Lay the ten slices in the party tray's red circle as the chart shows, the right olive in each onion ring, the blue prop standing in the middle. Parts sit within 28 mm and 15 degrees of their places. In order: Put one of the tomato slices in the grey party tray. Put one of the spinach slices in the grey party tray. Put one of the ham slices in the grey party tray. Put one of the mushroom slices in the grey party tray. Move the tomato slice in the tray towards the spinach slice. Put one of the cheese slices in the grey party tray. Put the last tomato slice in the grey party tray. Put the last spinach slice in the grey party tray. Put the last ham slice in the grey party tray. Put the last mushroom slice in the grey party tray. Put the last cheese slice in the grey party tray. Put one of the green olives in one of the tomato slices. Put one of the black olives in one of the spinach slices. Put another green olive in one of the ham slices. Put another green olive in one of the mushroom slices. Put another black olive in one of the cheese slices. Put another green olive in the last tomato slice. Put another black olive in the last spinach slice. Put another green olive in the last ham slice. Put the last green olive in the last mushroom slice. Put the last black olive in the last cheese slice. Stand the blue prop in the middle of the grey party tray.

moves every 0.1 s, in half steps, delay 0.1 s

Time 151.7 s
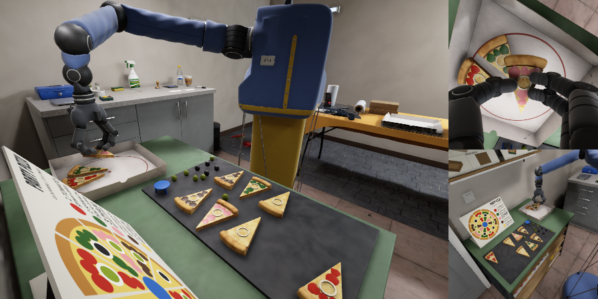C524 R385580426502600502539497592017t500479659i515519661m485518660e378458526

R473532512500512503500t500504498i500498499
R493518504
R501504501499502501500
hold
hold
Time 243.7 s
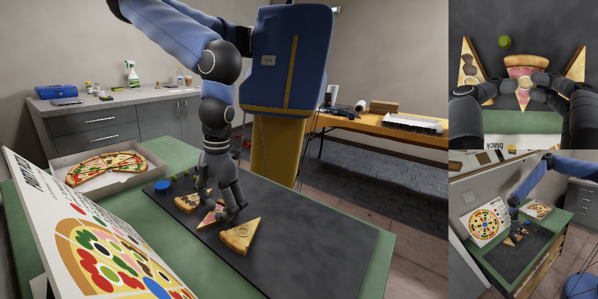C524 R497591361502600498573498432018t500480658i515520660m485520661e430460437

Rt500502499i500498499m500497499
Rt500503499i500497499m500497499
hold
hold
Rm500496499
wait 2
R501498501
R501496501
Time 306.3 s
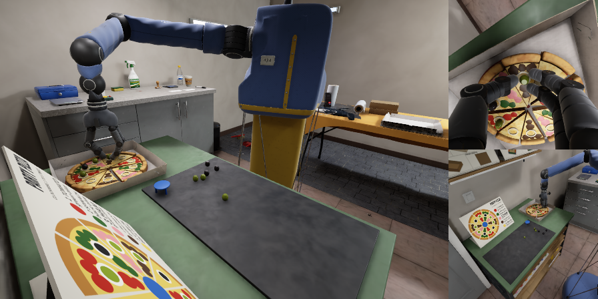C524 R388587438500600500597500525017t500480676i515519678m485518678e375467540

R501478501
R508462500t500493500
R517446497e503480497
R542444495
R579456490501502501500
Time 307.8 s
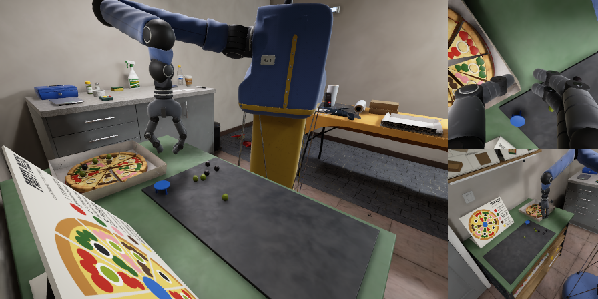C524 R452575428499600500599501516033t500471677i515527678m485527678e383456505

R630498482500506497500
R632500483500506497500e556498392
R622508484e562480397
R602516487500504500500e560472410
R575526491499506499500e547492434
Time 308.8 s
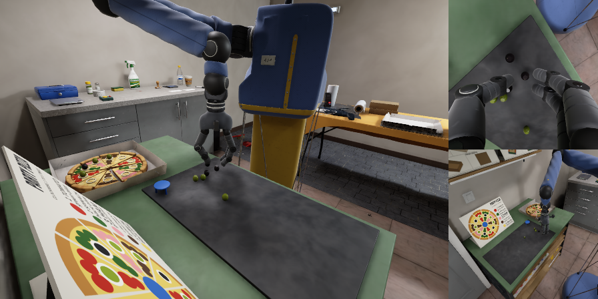C524 R493582422500600500600500508033t500471677i515527678m485527678e405452463

hold
R504506499t500508500i500491500m500492500
R504516496t500512500i500487500m500488500
R504520499t500512500m500488500
R501520501t500503499i500497499m500497499
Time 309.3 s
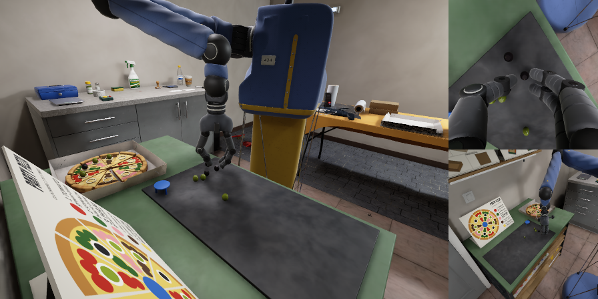C524 R494585421500600500600500508017t500480677i515519679m485520678e405454463

R503520503t500503500i500497500m500497500
R503518503t500502499i500497499m500498499
Rt500504499
R501502501t500501500i500499500m500499500
Rt500502500i500498500m500499500
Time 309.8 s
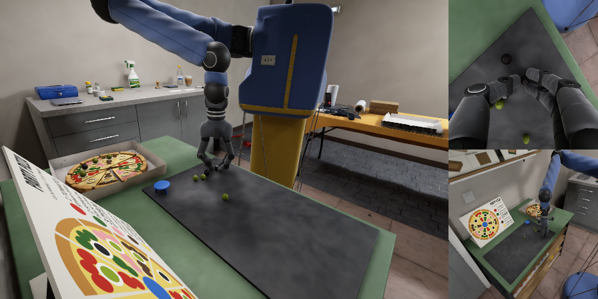C524 R494589421500600500600500508008t500484676i515515678m485515677e405457462

hold
R501498501t500502499i500498499m500498499
R501490501i500497499
R501480501
R501460501e500472511
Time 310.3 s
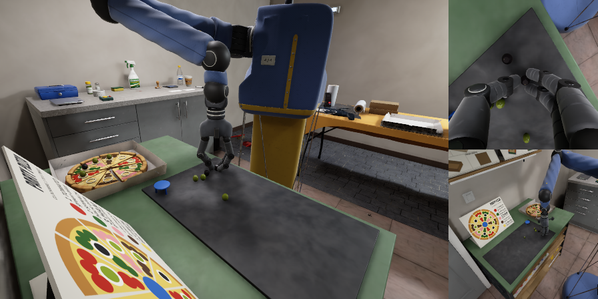C524 R493588421500600500600500508008t500484676i515514678m485514677e405457462

R494444503
R466436508500504500500
R432444516500506500500
R405464520500508500500e441484600
R391482523501510501500
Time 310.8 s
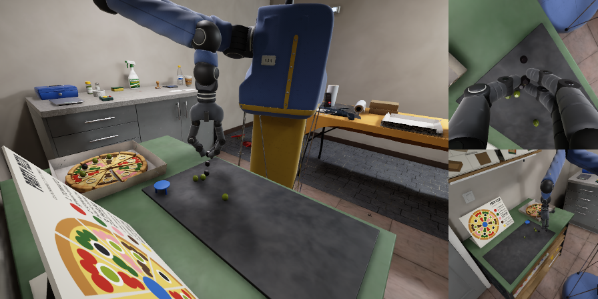C524 R483575423500600500600500505008t500484676i515514678m485514677e399449473

R388492523501512501500
R388496523501512501500
R388496523500512503500e451514607
R385496526500512503500e459514604
R387498524500512503500e464520600
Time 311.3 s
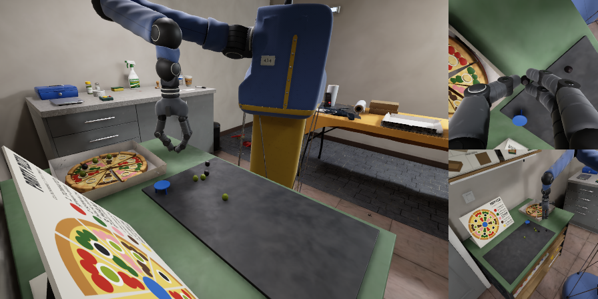C524 R452573430501600500600499495008t500484676i515514678m485514677e385451501

R388498523500512503500e469522594
R387498524500512503500e475520592
R387498524501512501500e478522589
R387498524501512501500e482524582
R389500524500512503500e488520571
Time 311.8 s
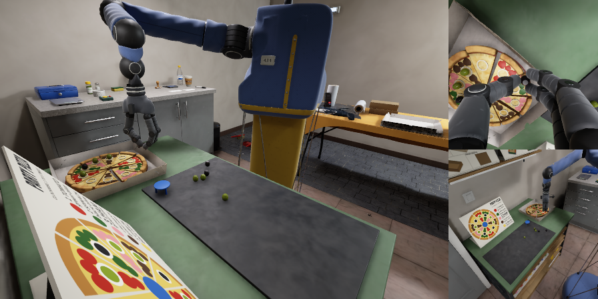C524 R422574436501600500599499484008t500484676i515514678m485514677e378456527

R401508522500512503500
R416516517500512503500
R442524512500510503500
R467528507500506503500
R489518503
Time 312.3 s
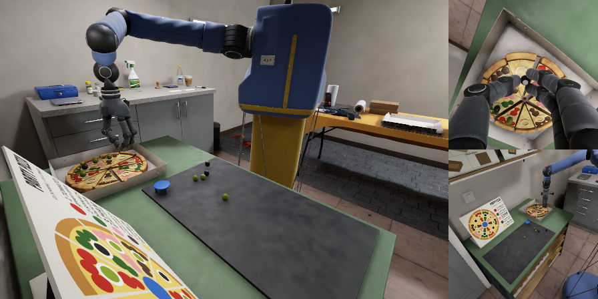C524 R399579441501600500597499474008t500484676i515514678m485514677e375462541

hold
hold
hold
R504516501
R503534500
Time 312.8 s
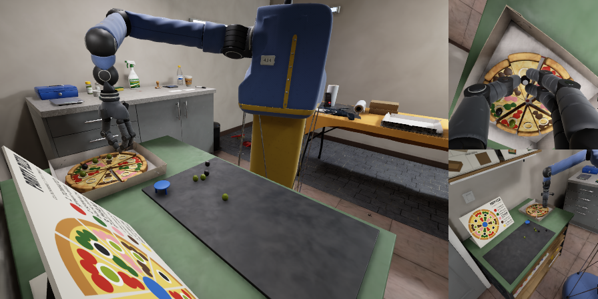C524 R399581441500600500596500474008t500484676i515514678m485514677e375463541

R503536500e499506493
R503522500e500504494
hold
R503500503
hold
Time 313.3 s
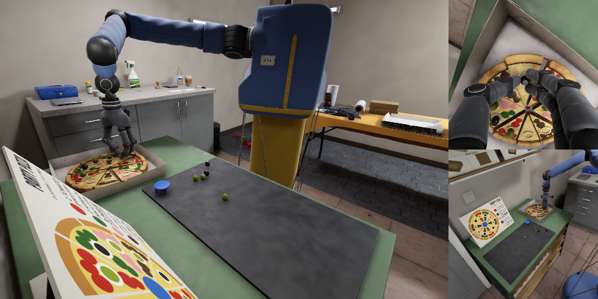C524 R399587441500600500596500474007t500484676i515513677m485514677e375464539

hold
Rt500501500i500499500
Rt500499500i500499500m500499500
Rt500498500i500502500m500502500
Rt500497500i500503500m500504500
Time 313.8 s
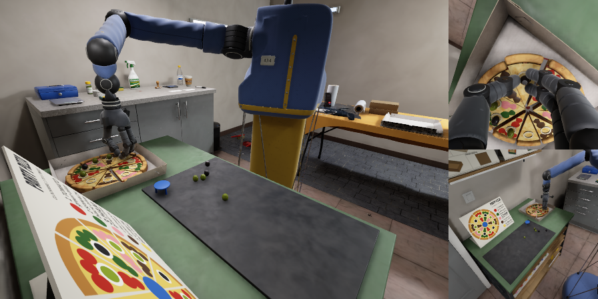C524 R399587441500600500596500474008t500483676i515513677m485514677e375464539

Rt500497500i500504500
hold
Ri500504501m500503501
Ri500504502m500503501
Ri500505502m500504501
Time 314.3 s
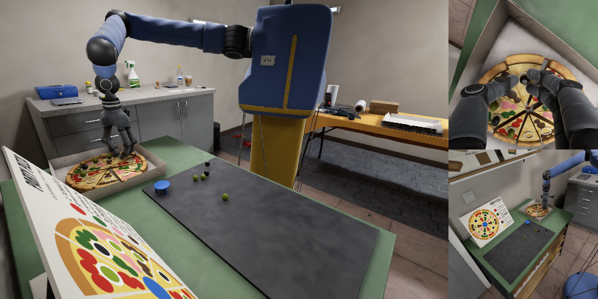C524 R398587441500600500596500474014t500480676i515515677m485517677e375464539

R504492501t500492500i500515502m500513501
R504480501i500517502m500509501
R509464497i500512500
R516446493t500497500i500502499
R537444481500502500500i500498500
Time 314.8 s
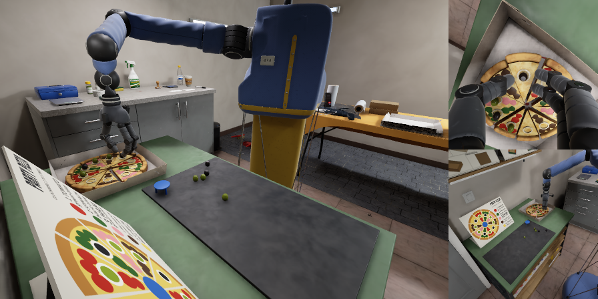C524 R399582441500600500596500474034t500472676i515530678m485527678e375463540

R568456461500504500500e508472448
R594474447500506500500i500498500e515466415
R607486438500508500500
R612494438501510499500
R611496439501510499500e525486397
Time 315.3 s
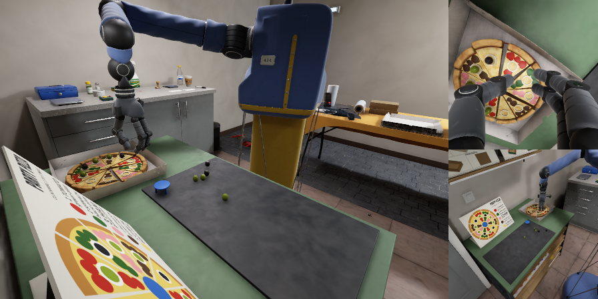C524 R420575428499600500595501469034t500471677i515528678m485527678e378455524

R612496438499510499500e534486391
R612496435499510499500e537490394
R612498438499510499500e539494397
R612498438499510499500e545498397
R610496438499510499500e552500396
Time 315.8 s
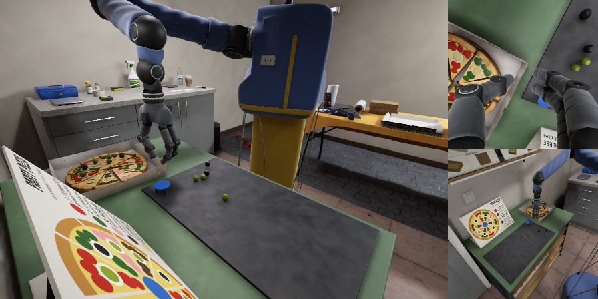C524 R449575411499600500591501460034t500471677i515528678m485527678e388451494

R610496438499510499500e556498400
R612496438499510499500
R614498439499510499500
R611498436499510499500e569508407
R611500436499510499500e577504408
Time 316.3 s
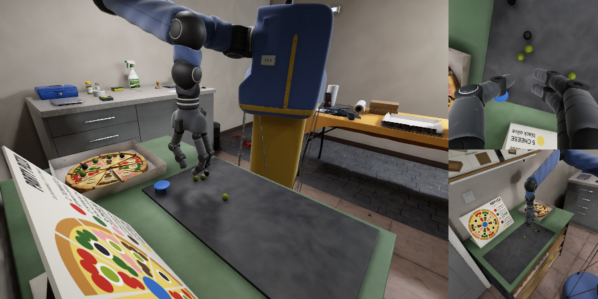C524 R481575391500600501587500450034t500471677i515528678m485527678e408450460

R602506442499510499500
R588516453499510499500
R565526464497508500500
R538534479497506500500
R518526490499504499500
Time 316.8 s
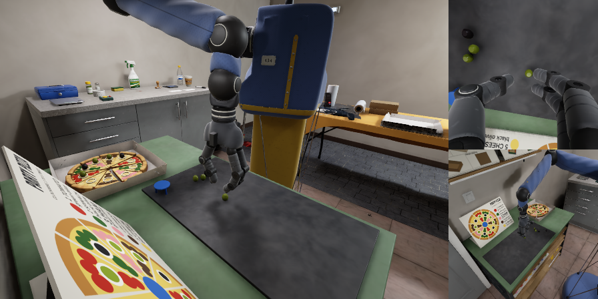C524 R500579379500600500583500444034t500471676i515528678m485527678e422454444

R508514500
R504500501
R501496501499500501500
R503496500
hold
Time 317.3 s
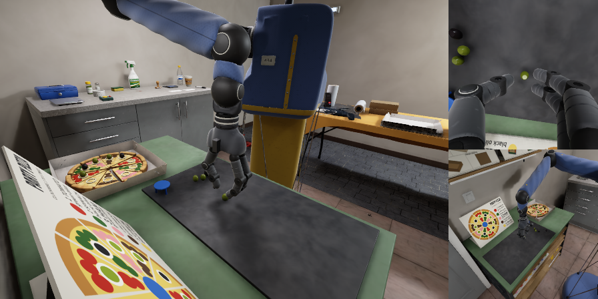C524 R501582379500600500582500442034t500471676i515528678m485527678e423457442

R501502501t500508500i500492500m500491500
R500510500t500512500i500488500m500488500
R500518500t500512500i500488500m500488500e500510497
R501520501t500502499i500498499m500497499
R501518501t500503499i500497499m500497499
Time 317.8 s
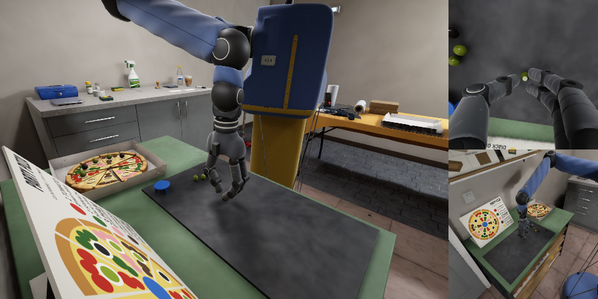C524 R501585379500600500582500443012t500483677i515517678m485516678e424458442

R501518501t500501500i500499500
R501514501t500504500i500497500m500497500
hold
hold
Rm500498499
Ri500498499
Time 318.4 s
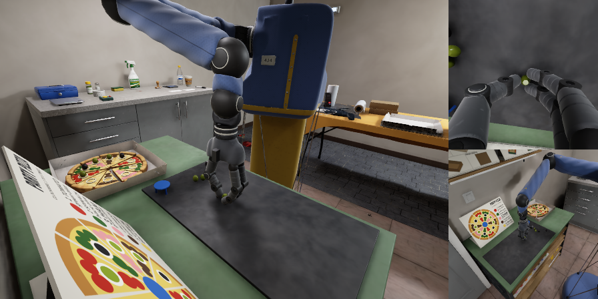C524 R501589379500600500582500442008t500484676i515516678m485514678e424461441

R503494500
R503486500i500498500
R501470501t500502499m500499500
R499450504
R483440514500502500500e480464525
